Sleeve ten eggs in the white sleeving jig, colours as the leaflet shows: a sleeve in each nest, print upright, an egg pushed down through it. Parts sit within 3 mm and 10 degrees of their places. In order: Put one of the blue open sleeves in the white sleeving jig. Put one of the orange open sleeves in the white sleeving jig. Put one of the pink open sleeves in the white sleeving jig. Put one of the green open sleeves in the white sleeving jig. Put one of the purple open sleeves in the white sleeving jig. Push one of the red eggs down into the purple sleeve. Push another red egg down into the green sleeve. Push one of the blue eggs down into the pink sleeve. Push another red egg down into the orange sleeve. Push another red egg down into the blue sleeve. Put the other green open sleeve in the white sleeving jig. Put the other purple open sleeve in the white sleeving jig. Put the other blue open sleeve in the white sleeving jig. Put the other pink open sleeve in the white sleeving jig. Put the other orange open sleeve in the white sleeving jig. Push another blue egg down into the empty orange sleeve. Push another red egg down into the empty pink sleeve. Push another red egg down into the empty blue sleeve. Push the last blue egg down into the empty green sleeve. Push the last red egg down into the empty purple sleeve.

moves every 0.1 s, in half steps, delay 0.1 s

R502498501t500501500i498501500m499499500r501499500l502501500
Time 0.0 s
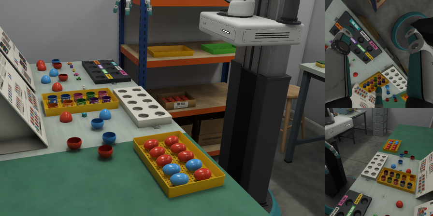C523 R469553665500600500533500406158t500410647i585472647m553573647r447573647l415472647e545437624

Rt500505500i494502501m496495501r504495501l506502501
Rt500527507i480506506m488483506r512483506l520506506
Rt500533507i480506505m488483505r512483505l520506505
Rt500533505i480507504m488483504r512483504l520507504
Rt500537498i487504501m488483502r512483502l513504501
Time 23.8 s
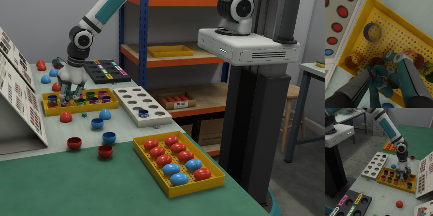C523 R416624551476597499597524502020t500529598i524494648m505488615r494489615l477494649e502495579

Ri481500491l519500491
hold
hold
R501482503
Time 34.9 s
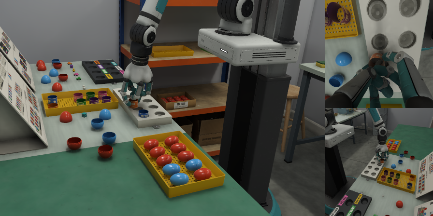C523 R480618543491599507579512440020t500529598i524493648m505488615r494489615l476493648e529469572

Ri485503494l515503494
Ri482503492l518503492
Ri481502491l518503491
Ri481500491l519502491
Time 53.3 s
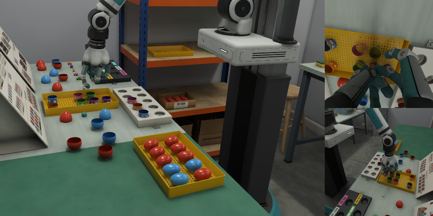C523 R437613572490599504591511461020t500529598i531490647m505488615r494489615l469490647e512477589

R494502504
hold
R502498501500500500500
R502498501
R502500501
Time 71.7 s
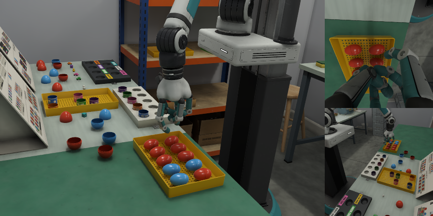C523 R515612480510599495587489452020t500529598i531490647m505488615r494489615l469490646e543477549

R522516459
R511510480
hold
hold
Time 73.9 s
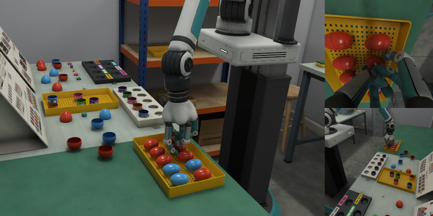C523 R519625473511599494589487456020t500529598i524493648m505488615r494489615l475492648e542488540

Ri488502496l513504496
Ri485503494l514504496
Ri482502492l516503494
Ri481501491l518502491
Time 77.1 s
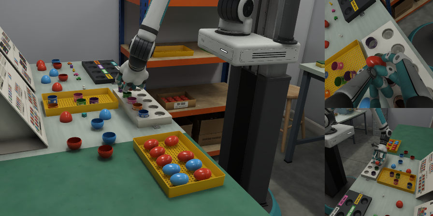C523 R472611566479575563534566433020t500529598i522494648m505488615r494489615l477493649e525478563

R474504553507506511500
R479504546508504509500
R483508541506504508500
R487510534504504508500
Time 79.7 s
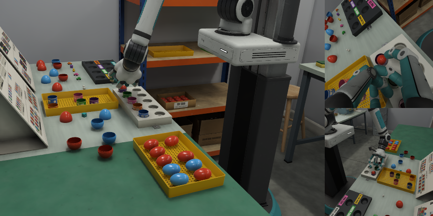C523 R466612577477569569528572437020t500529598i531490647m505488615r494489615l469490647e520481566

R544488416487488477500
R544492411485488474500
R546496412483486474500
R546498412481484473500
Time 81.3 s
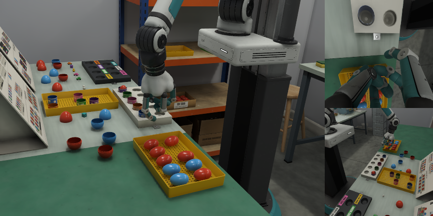C523 R505610500517597518587494452020t500529598i531490647m505488615r494489615l469490647e536480551

R546500412475482481500
R546500410474482483500
R546502412475484486500
R542506417477486488500
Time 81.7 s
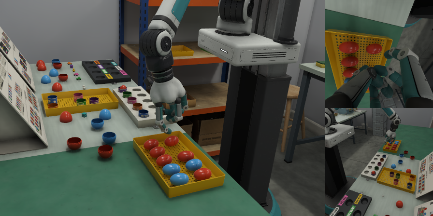C523 R515610480527596504591475468020t500529598i531490647m505488615r494489615l469490647e538484546

R537510426480488489500
R529514442484490491500
R522516459487494494500
R513510479
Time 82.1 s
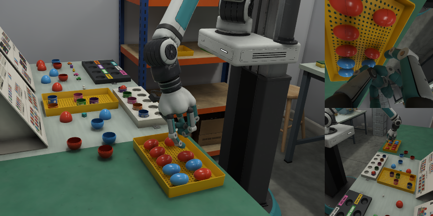C523 R522613464534594495592465480020t500529598i531490647m505488615r494489615l469490647e539491540

R506502496
hold
hold
R499510504498502499500
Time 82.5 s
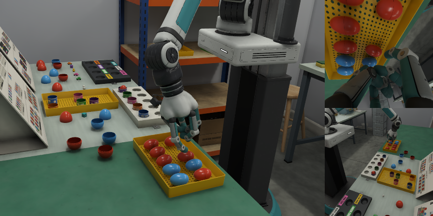C523 R523614462535593493591464481020t500529598i531490647m505488615r494489615l469490647e539493539

R499524504498504499500
R501532504
R501530503
R501526503
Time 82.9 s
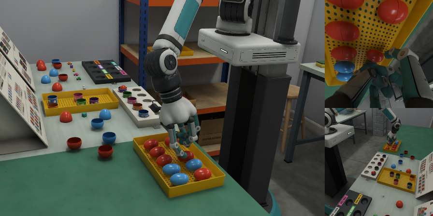C523 R523620463535593492591464479020t500529598i531490647m505488615r494489615l469490647e538496538

R501522503
R501514503
R501508503
hold
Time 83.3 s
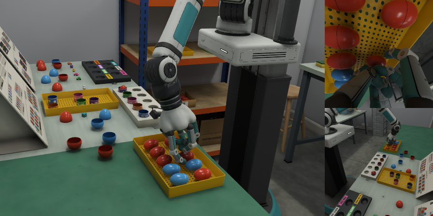C523 R523624462535593492591464479020t500529598i531490647m505488615r494489615l469490647e537499537

hold
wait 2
Ri490503500l509503500
Ri491503500
Ri490503500l510503500
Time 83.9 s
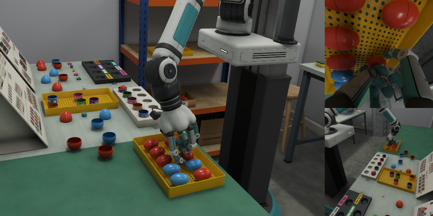C523 R523624462535593492591464479020t500529598i530490647m505488615r494489615l470490647e537499536

Ri494502499l506502499
Ri493502499l507502499
Ri489502497l510503497
Ri486502496l513503495
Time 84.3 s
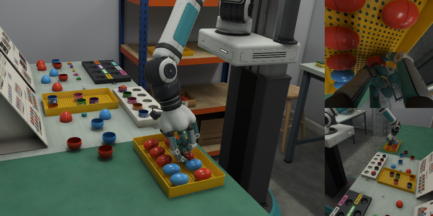C523 R523624463535593492591464479020t500529598i523493648m505488615r494489615l477493648e537499536

Ri484502494l516503493
Ri482501491l518502491
Ri483500492
hold
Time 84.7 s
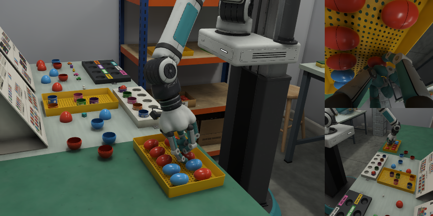C523 R523624463535593492591464479020t500529598i522494649m505488615r494489615l478494648e537499536

hold
R501480503
R501462504
R495448515501502503500
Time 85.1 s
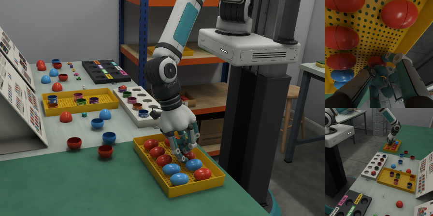C523 R523623463535593492591464479020t500529598i522494648m505488615r494489615l478494648e537498537

R486442529503504505500
R475452557506506508500
R464470579511508512500
R458482589512508514500
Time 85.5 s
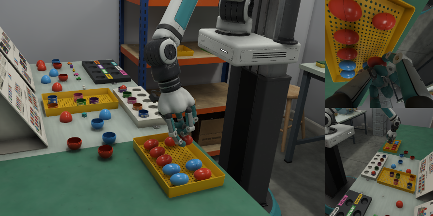C523 R520613469531595493591468476020t500529598i522494648m505488615r494489615l478494648e539488543

R457488593513508517500
R457492593513510519500
R457494593515512519500
R457494593515512519500
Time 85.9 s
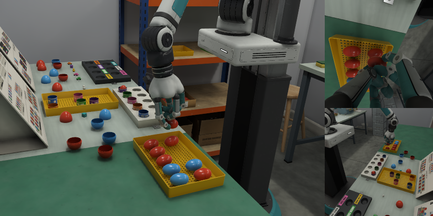C523 R510610489520598499593481467020t500529598i522494648m505488615r494489615l478494648e538478551

R457494593514510521500
R457496593513512523500
R457496593513512523500
R457496593513512523500
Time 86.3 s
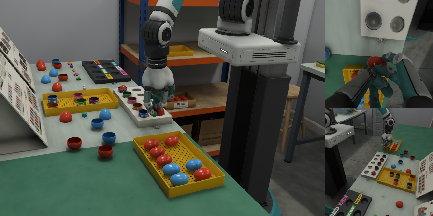C523 R500609509505600508591499458020t500529598i522494648m505488615r494489615l478494648e538471559

R457496593513512523500
R457496593511512525500
R455496593511512525500
R458496589510510522500
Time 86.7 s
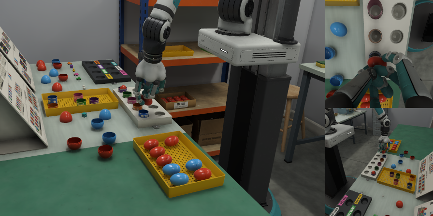C523 R490609529489598516585517450020t500529598i522494648m505488615r494489615l478494648e538467566

R460496584508510521500
R463496581508510520500
R465498575507508517500
R467500569505506516500
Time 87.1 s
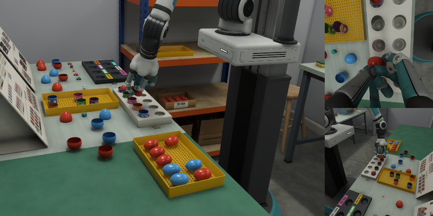C523 R481608548477594524577533445020t500529598i522494648m505488615r494489615l478494648e537464572

R471502564506506515500
R475502557505506512500
R477504551503504509500
R479510544503504509500
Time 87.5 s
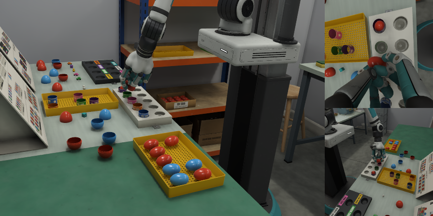C523 R474609561469591528571542443020t500529598i522494649m505488615r494489615l478494648e534464576

R484516537504502508500
R491520522503502505500
R497524510
R501522503
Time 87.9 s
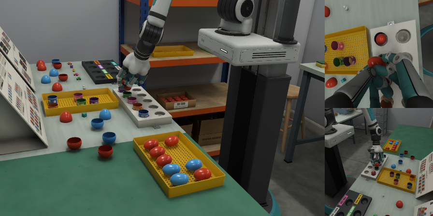C523 R470612569465589530567546443020t500529598i522494649m505488615r494489615l478494648e531466577

R501516503
R501508503
hold
hold
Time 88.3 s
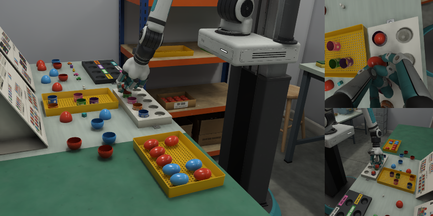C523 R470616569465588531567547443020t500529598i522494649m505488615r494489615l478494648e528469575

hold
Ri508497500l491497500
Ri508497499l492497499
Ri508498499
Ri509497500l491497500
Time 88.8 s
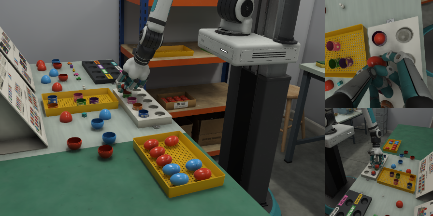C523 R470616569465588531567547443020t500529598i526493648m505488615r494489615l474493647e528469575

Ri504498500l496498500
Ri501499500l499499500
Ri499500499
hold
Ri499500499
hold
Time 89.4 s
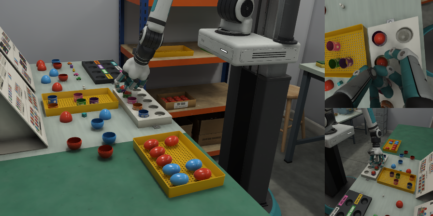C523 R470616569465588531567547443020t500529598i531491647m505488615r494489615l469490647e528469575

hold
R498488508497500497500
R493478515494500494500
R489482528492500493500
R484492535490500491500
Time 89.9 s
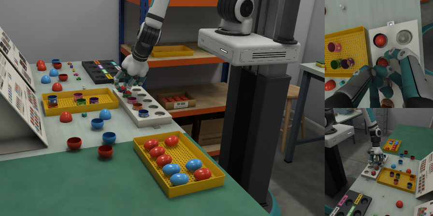C523 R469613571467590528569543441020t500529598i531491647m505488615r494489615l469490647e529467578

R486504531492500491500
R489512522494500494500
R496516513
R500516506499500497500
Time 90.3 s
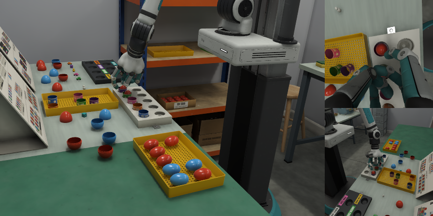C523 R466615576472593523571536439020t500529598i531491647m505488615r494489615l469490647e526466583

R499510502
R497504503
R497502503
R497500503
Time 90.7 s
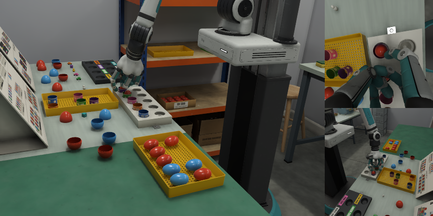C523 R466618577473594523571535439020t500529598i531491647m505488615r494489615l469490647e524468583

R497498501
R497498501i500499500
hold
R499498504
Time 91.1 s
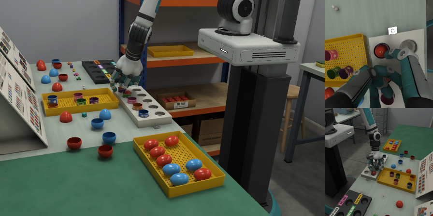C523 R465618576473594523571535439020t500529598i531490647m505488615r494489615l469490647e524468583

hold
hold
Ri500499501
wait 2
Ri501498500
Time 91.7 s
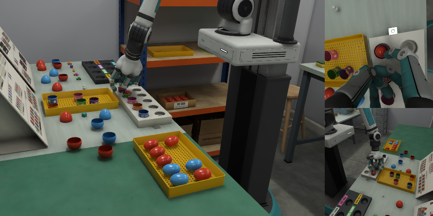C523 R465617577473594523571535439020t500529598i531490647m505488615r494489615l469490647e524468583

R502498501
R503484497
R508468490498500499500i500500499
R519466468497498495500i500501500
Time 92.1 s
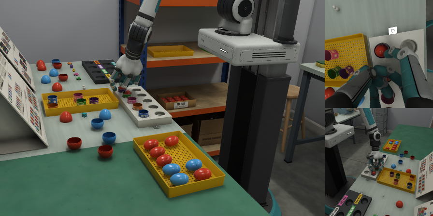C523 R465616576473594523571535439020t500529598i532488647m505488615r494489615l469490647e525468583

R529474444496496492500
R537482424497494491500i500501500
R545488414496494486500
R548492410494494485500
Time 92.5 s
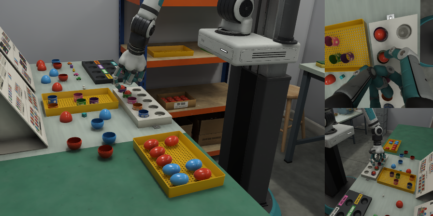C523 R471611565477595520574531441020t500529598i532489647m505488615r494489615l469490647e531464580

R547496408492492485500
R547498408493492483500
R547498408493492483500
R547500408491490482500
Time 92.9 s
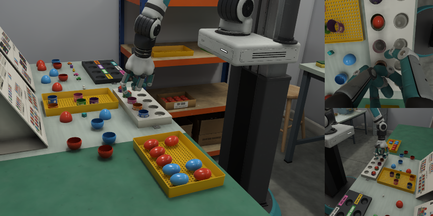C523 R481610544487598516580520444020t500529598i531490647m505488615r494489615l469490647e534465573

R546500410491490482500
R546500410489490482500
R547498408489490482500
R547498408489490482500
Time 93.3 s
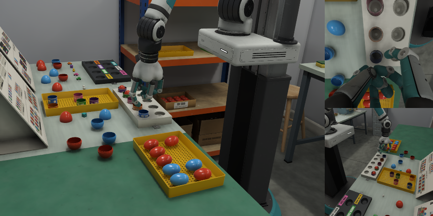C523 R492610523498600510586507449020t500529598i531490647m505488615r494489615l469490647e536469565

R547498408488492484500
R546500410488492484500
R546500410488490484500
R547500408488490484500
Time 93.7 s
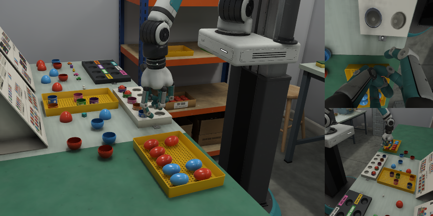C523 R502610503510599503589492455020t500529598i531490647m505488615r494489615l469490647e538473557

R547500408488492484500
R546500410490492484500
R546500410490492486500
R547500408489492488500
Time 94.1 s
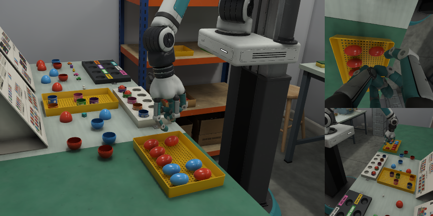C523 R513610482521598497590479463020t500529598i531490647m505488615r494489615l469490647e539481549

R544502409489494488500
R542504415489494488500
R539508424490494491500
R532514441494496494500
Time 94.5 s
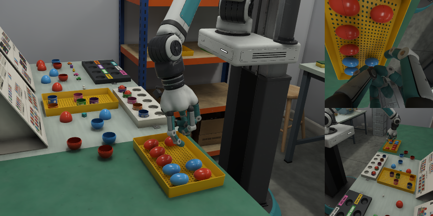C523 R523611461530595492590469469020t500529598i531490647m505488615r494489615l469490647e541490540

R522518459496498494500
R511510480
R504502495496500499500
hold
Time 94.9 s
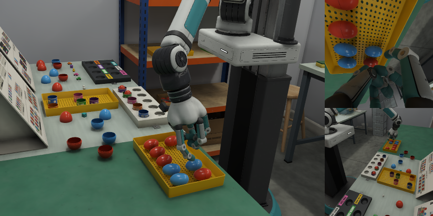C523 R528614451534593490589464472020t500529598i531490647m505488615r494489615l469490647e542498535

hold
R501510504
R501522504
R501530504
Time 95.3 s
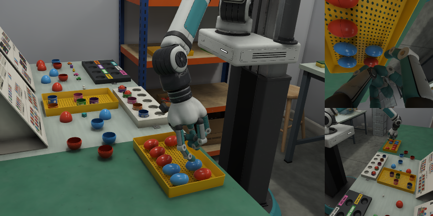C523 R528615451534593489589464473020t500529598i531490647m505488615r494489615l469490647e541498535

R501530503
R501526503
R501520503
R501514503
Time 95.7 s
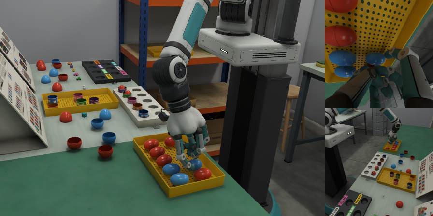C523 R528622451535593489589464473020t500529598i531490647m505488615r494489615l469490647e541502533

R501506503
R501502503
hold
hold
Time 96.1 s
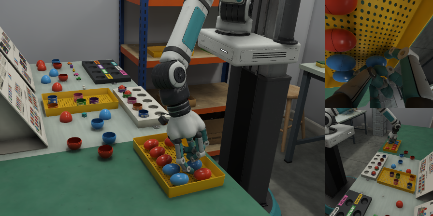C523 R528624451535593489589464473020t500529598i531490647m505488615r494489615l469490647e540504533

hold
Ri491503500l509503500
Ri492503501
Ri491503501l510503500
Ri493502500
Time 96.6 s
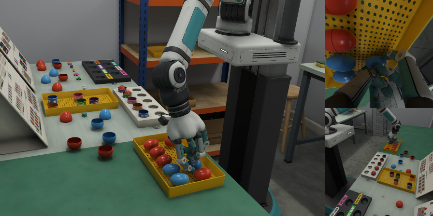C523 R528624451534593489589464473020t500529598i526492647m505488615r494489615l475492647e540504533

Ri489503498l508502498
Ri486503496l512502497
Ri485503494l515502495
Ri482502491l517502493
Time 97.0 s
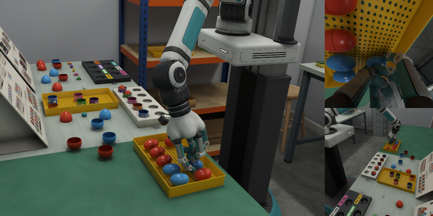C523 R528624451534593489589464473020t500529598i523495649m505488615r494489615l477493649e540504533

Ri481500491l519502491
Ri481498491
hold
hold
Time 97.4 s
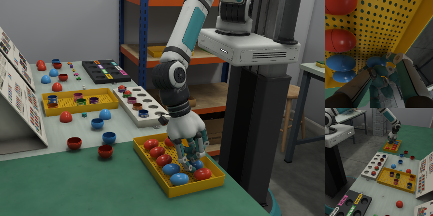C523 R528624451534593489589464473020t500529598i522495648m505488615r494489615l477493649e540504533

R501480503
R501460504502500501500
R494444517503500503500
R486440536504502508500
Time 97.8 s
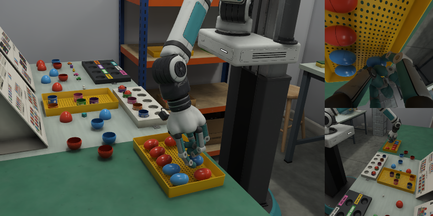C523 R528619452534593490589464473020t500529598i522494648m505488615r494489615l477493649e541501534

R472452560506504513500
R460470584510504516500
R455484595512504521500
R456488597513504523500
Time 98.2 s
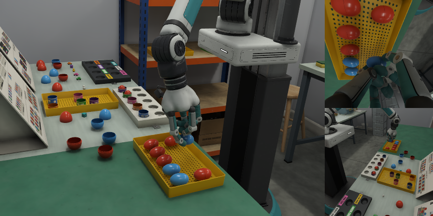C523 R521611466524597494591475468020t500529598i522494648m505488615r494489615l477493649e542488541

R456492597513506523500
R456494597513506525500
R456494597514506528500
R456494597516506528500
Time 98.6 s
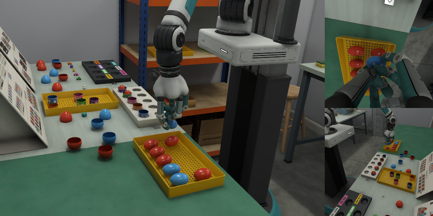C523 R510609487507600502593495463020t500529598i522494648m505488615r494489615l477493649e542478550

R456496597514506528500
R456496597514506530500
R456496597514506530500
R456496595514506530500
